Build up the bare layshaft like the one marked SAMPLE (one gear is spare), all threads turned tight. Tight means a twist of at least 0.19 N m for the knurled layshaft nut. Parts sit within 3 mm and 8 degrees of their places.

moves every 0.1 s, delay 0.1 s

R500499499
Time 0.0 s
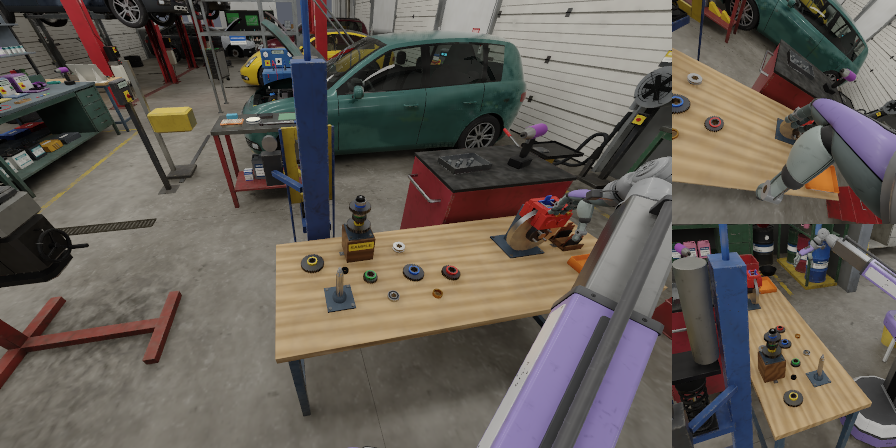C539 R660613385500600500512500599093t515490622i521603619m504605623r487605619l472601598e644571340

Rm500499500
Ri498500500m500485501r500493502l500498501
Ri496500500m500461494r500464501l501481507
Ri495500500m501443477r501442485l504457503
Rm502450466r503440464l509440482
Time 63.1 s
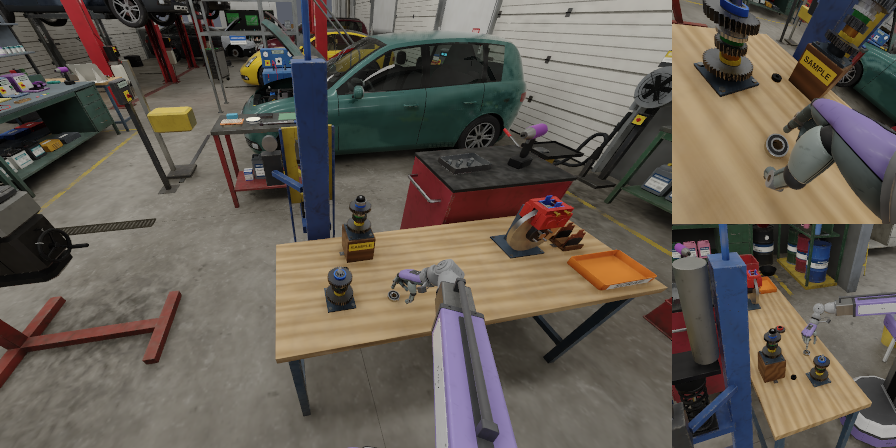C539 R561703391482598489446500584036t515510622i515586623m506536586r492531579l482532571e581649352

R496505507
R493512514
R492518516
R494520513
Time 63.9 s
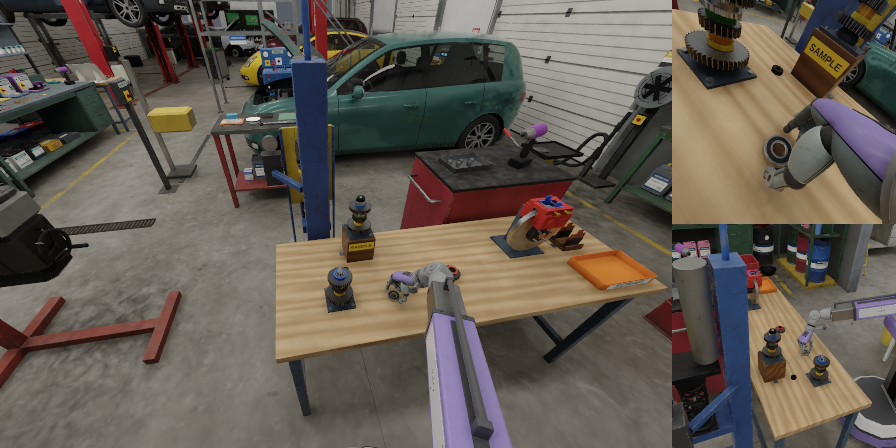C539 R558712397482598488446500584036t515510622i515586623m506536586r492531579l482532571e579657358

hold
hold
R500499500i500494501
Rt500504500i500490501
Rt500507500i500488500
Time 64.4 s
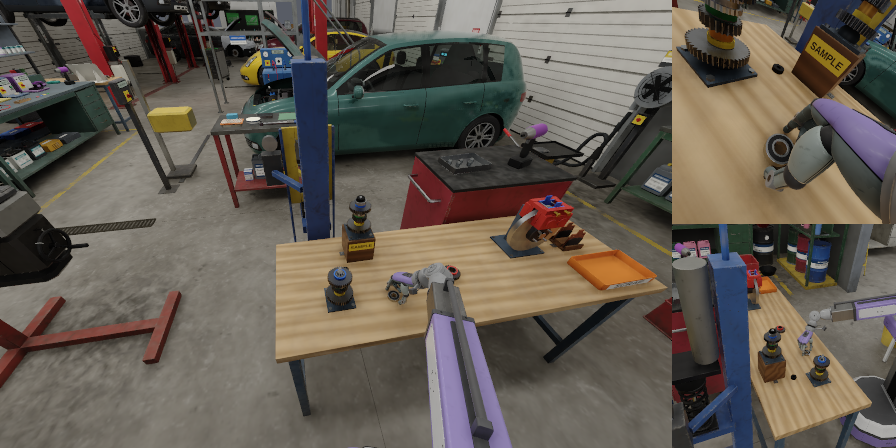C539 R558713397482598488446500584035t515510622i515584623m506536586r492531579l482532571e579658358

Rt500510500
Rt500508500
Rt500498500i500493500r500500499l501500500
Rt501504498i501485498m500499497r500499497l501500497
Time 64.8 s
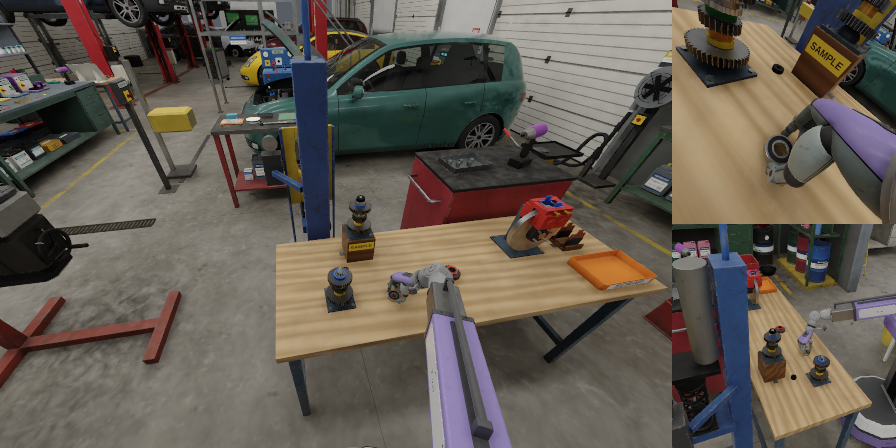C539 R558713397482598488446500584024t515517623i515575623m506536586r492531579l482532571e578658358

Rt501512497i502478496m500498496r500499496l502499496
R500498499t501518496m500498496r500499496l502499496
R500491499t501521495i503481496m500498496r500499496l502499496
R499482499m501498496r500499496l501499496
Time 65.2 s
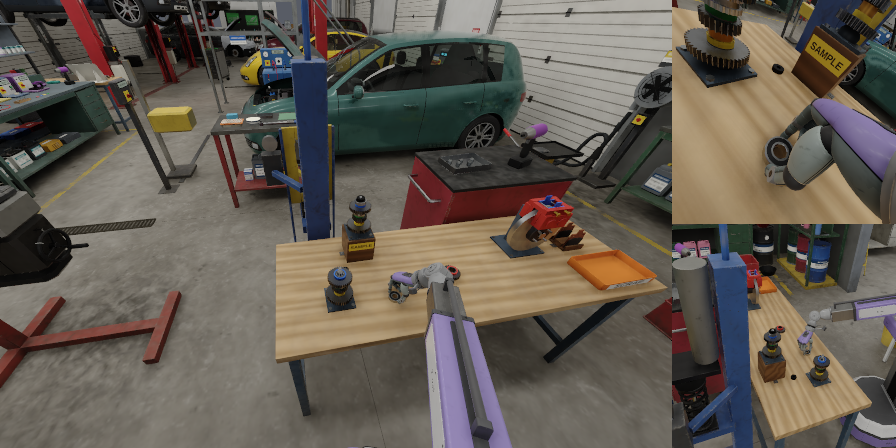C539 R558713397482598488446500584024t515514622i515570623m506535583r492530575l483531567e578658358

R495475499500498500500t501518496i503480496m501499496r500499496l501499496
R489472499500496499500m500499496r500499496l501499496
R480468499501493499500t501518496m500499496r500499496
R471465499501491500500m500499496r500499496l500500498
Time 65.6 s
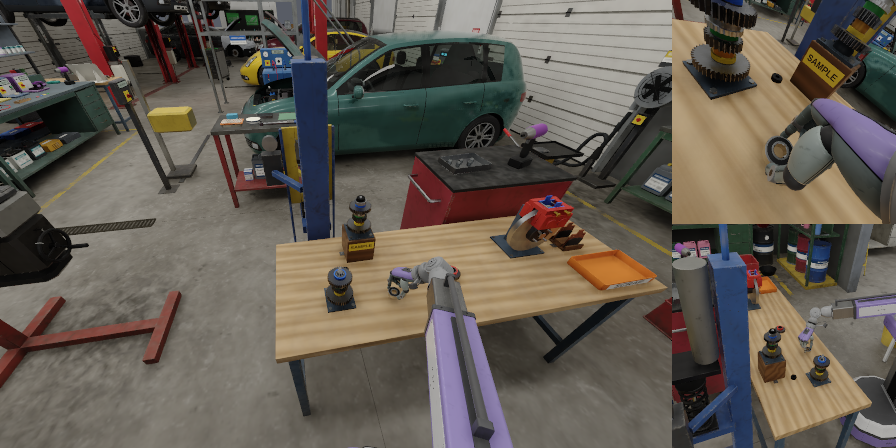C539 R556705397483598488444500583022t515515622i515571623m507533578r492529571l484530561e577651358

R463462499500489500500m500499496r500499496
R461460499500488500500m500499496r500500496l500501499
R460459498500487500500
R461460498501487500500m500500497r500500497l500501499
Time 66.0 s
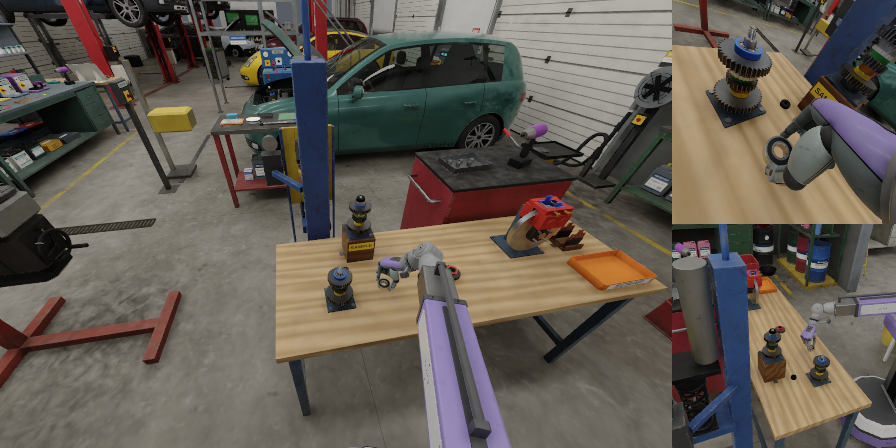C539 R543691397486598486433501574022t515515622i515571623m507532573r492528567l483530559e567639361

R460460498501487500500
R460460499500488501500
R459461499500488501500r500501498l501500500
R459464498500487501500
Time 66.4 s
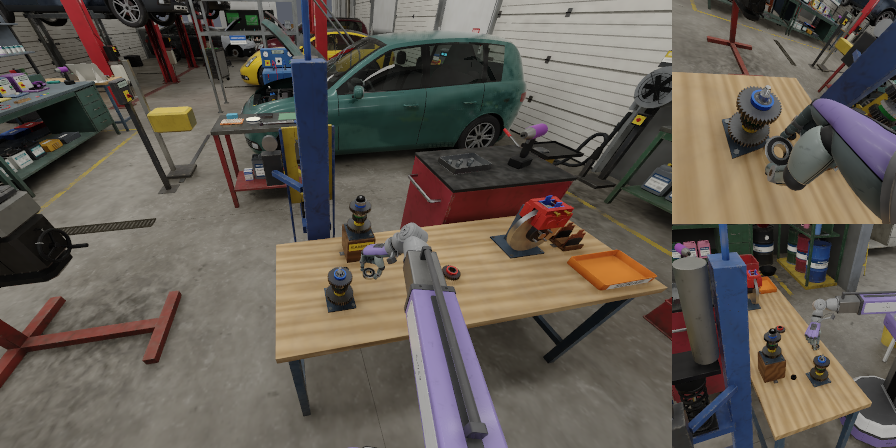C539 R527676396489598485421501562022t515515622i515571623m507532571r492528565l483531557e555627364

R459473498499488501500
R460483498498489502500
R466494498498493502500
R475502498499497501500
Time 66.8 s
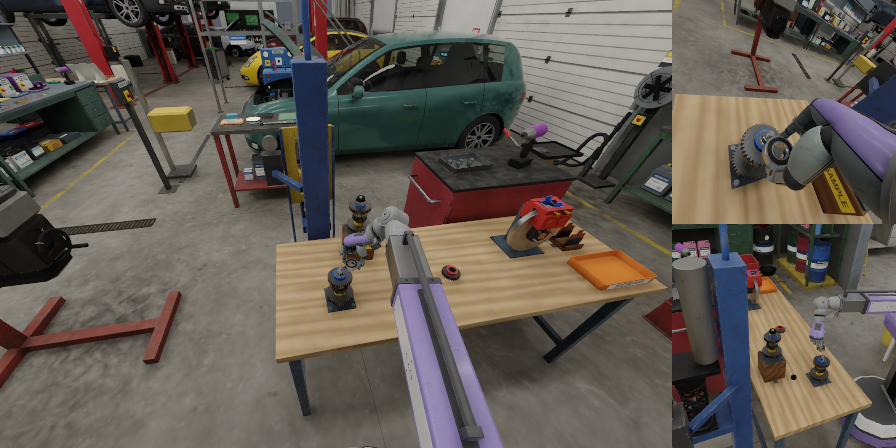C539 R511665396491598482412501548022t515515622i515571623m507532570r492529565l483531557e543618369

R487503498
R496501499
hold
hold
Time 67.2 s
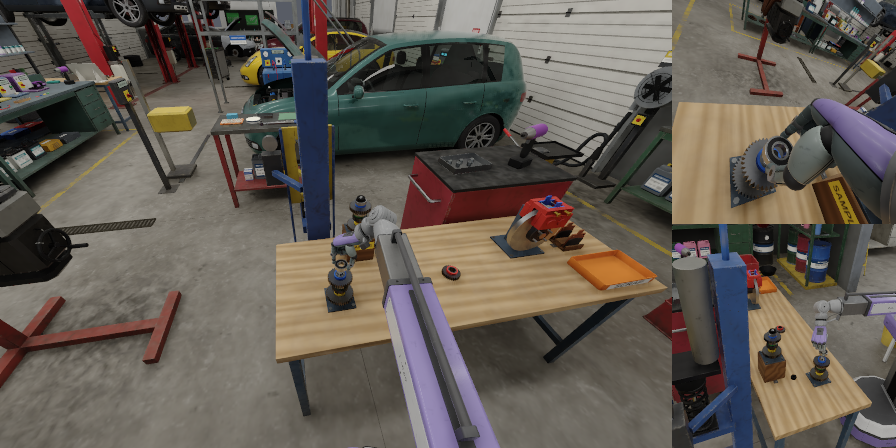C539 R504666395491598481411501546022t515515622i515571623m507532570r492529565l483531557e537619370

R499504499501500500500
R497509500
R498512500501500500500
R500511500
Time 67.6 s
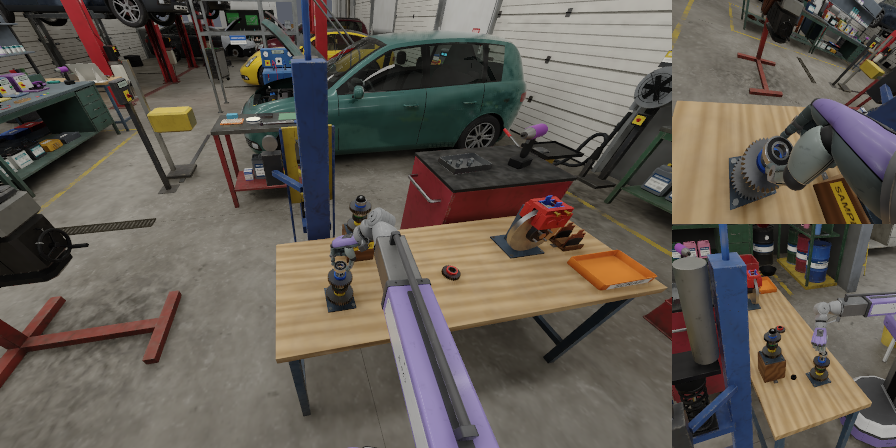C539 R503669396491598482411500546022t515515622i515571623m507532570r492529565l483531557e537620370

R501510499
R501508499t501514497i502484497
R501505499t500505499i500495499
Rt500499500i500501500r500500499
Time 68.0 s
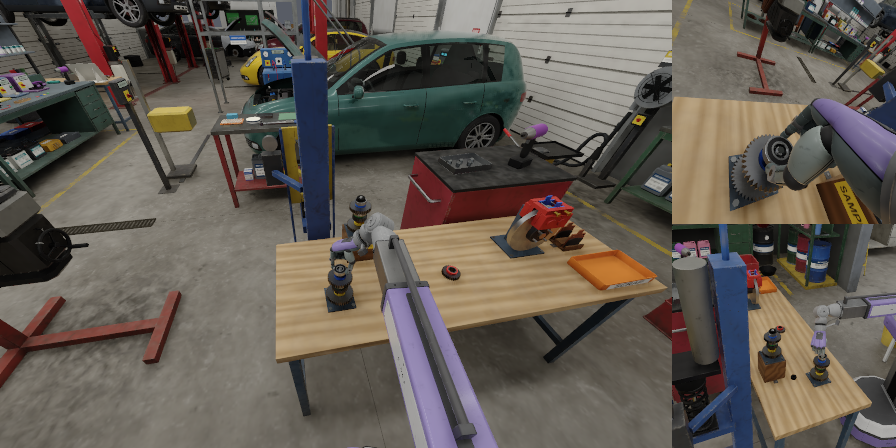C539 R503672396491598482411500546022t515515622i515571623m507532570r492529565l483531557e537624370

Rr500500501
Rt499499500r499500500
Rt499499500i500501500r500500499
Rt499497500i500503500r500500499
Rt500494500i500508500m500500503r500500503l500500502
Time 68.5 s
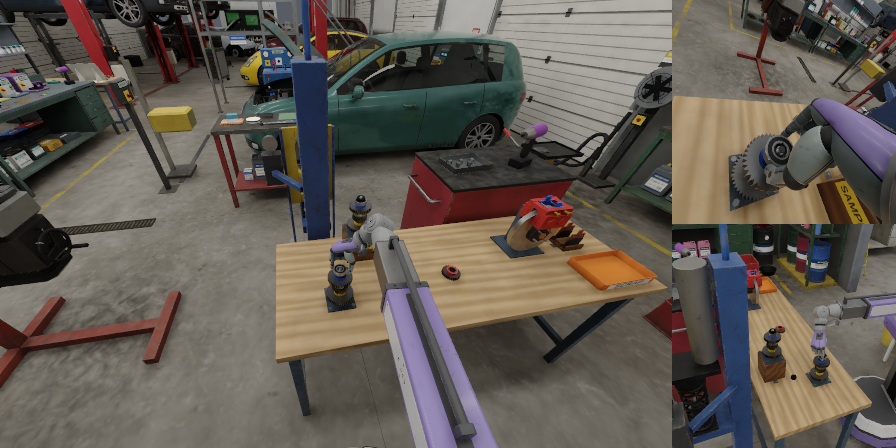C539 R503673396491598482411500546025t515513622i515573623m507532570r492529565l483531557e537625370

Rt500492500i500511500m500501507r499501505l499500508
Rt500496500m499503510r499501505l499500506
Rt500501500m499503509l499502507
Rt500503500m500503508r500501503l500501506
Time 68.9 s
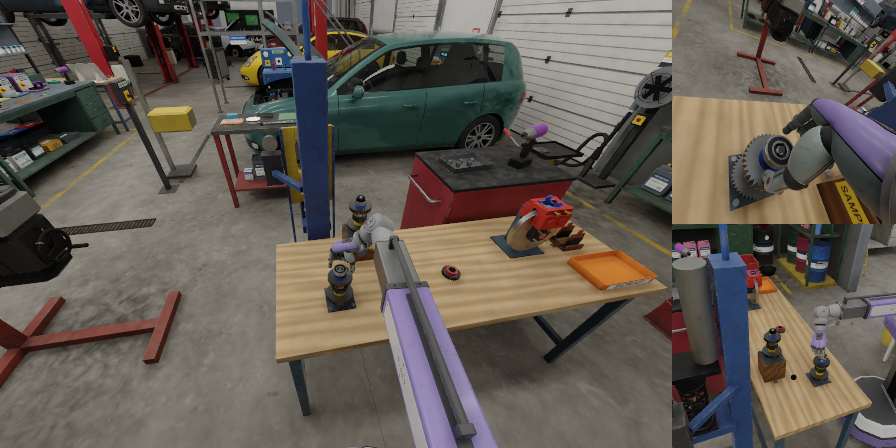C539 R503673396491598482411500546038t515506622i515584623m507533577r492529570l482530562e537625370

Rt500503500m500501503r500501503l500501506
Rt500502500m500501503r500501503
Rt500502500m500501502r499501503
Rm500501502r499501503l500501502
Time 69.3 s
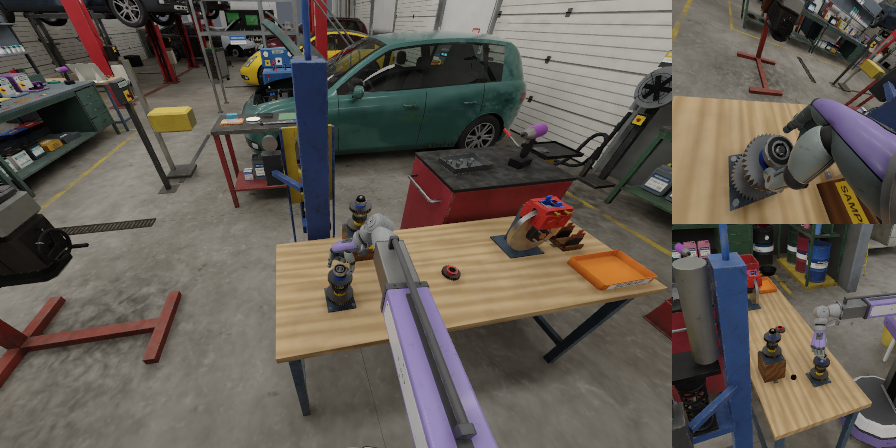C539 R503673396491598482411500546037t515509622i515585623m506536584r492531575l482531568e537625370

R501495499501500500500m500500502
R501489499r500500501
R502486498503500498500m500500501l501500501
R502488497506500497500
R503492497508500496500t500502500i500497500
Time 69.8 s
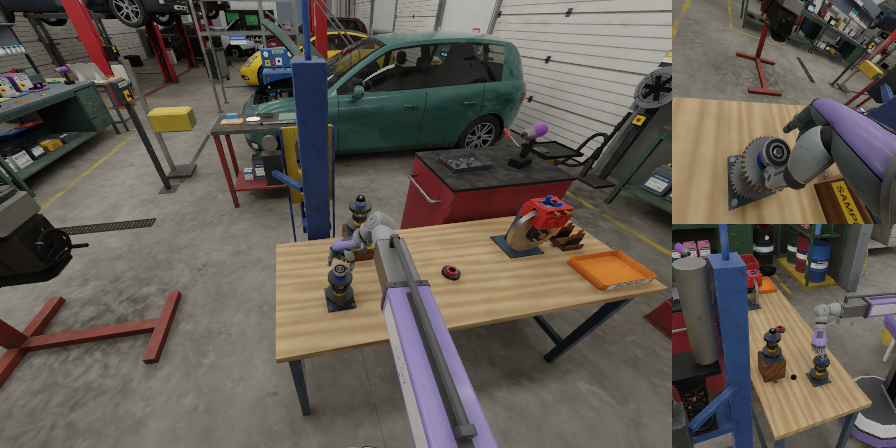C539 R504670396492598484411500546035t515510622i515585623m506536587r491532578l481532570e536622369

R503495497508500496500t500506500i500493500
Rt500509500i500490500
R501499498502500499500t500509500i500490500
R501500499t500507500i500489500
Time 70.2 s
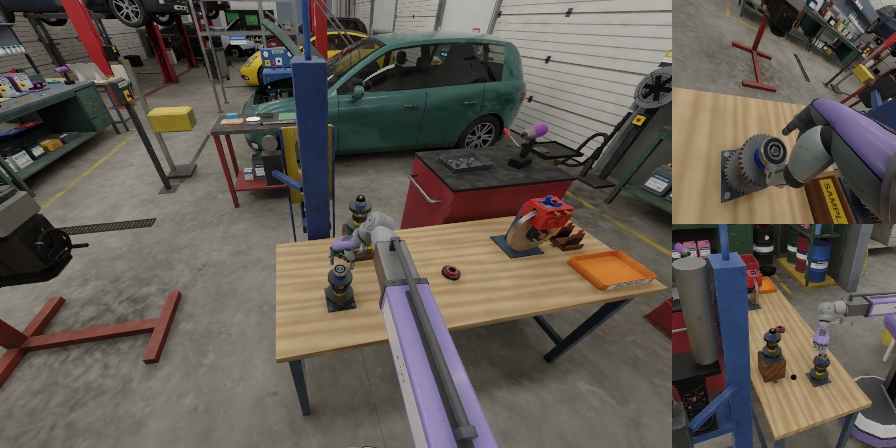C539 R504668395497600493411500546027t515516622i515578623m506536587r491531578l482532570e535620364

R501501499t500505500i500490500
Rt500504500i500496500
R501501499t500506500i500497500
R500502499
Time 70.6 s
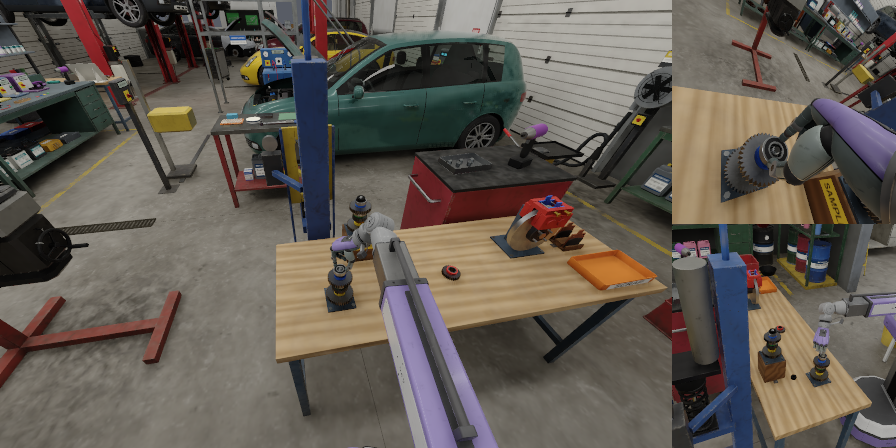C539 R505669395497600493411500546014t515523622i515567623m506536587r491531578l482532570e535620364

R500504499t500505500
R501505499t500504498i500495499m500500499r500500498l501500499
R501507500t500505498m500499496r500499496l501500497
R501508500t500502500i500501500m499500500r500500499l500500501
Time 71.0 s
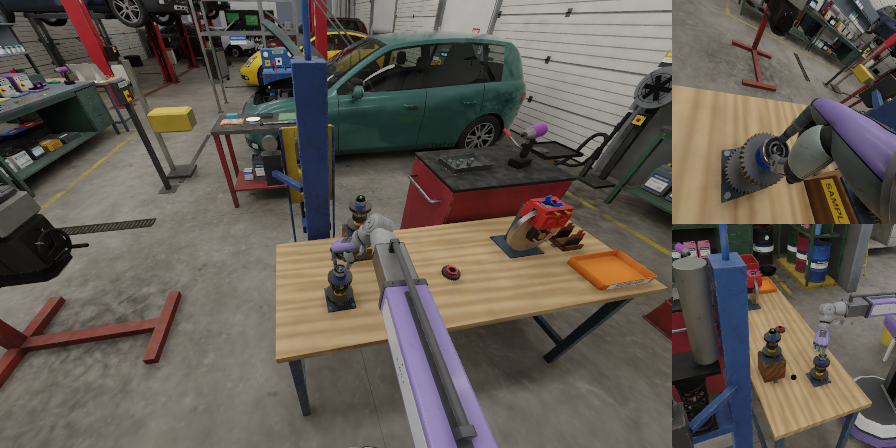C539 R504670395497600493411500546007t515528622i515564623m506536587r491532578l482532570e535621364

R501509499t500502500i500501500m500500501l500500501
R501510499t500502500i500499500m500499498r500499498l501500499
R501512500i500499500m501498496r500499496l502500497
R500513500m500498496r500499496l502500497
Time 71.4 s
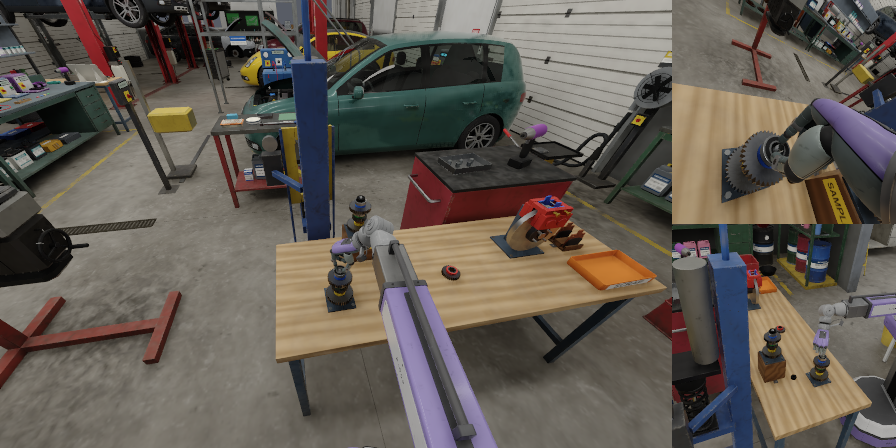C539 R504672396497600494411500546003t515531621i516563622m506536585r491531577l482532569e535623365

R500513500t500503500i500498500m500499496r500499496l501500497
R500512500
R500512500m500500497r500499496
hold
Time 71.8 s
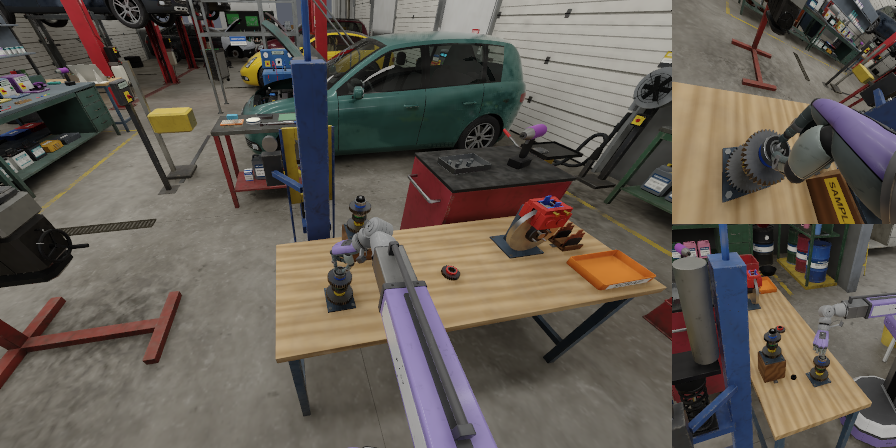C539 R504673396497600494411500546002t515532620i516563622m506534580r492530572l482531565e535624365

Rt500501501i500498500m501500500r500500499
Ri500499500m500500501l501500501
R500510500t500500501m500500502r500500501l501500502
R500501500t500498501i500501500m500501503r500501502
R501491502501499500500i500502500m500502505r500501503l500501502
R509485511503495499500t500493502i500507501m499502506r500501503l500501502
R518484520506490497500t500490501i500510500r499501503l500501502
